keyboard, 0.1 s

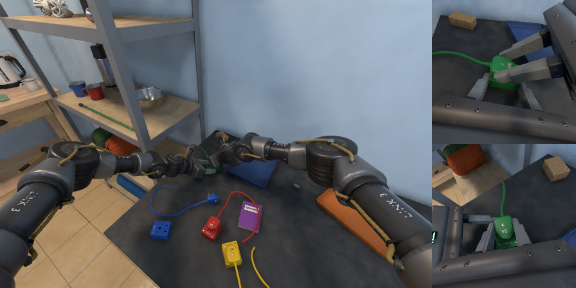R -19 583 586, -41 71 57, 82 0 58, 37. L -32 613 569, 68 56 48, 58 0 -82, 59. Base. Camera 1432, 0 64 77, 100 0 0

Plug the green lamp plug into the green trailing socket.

R> r5 j1 x10 L> f1 x10
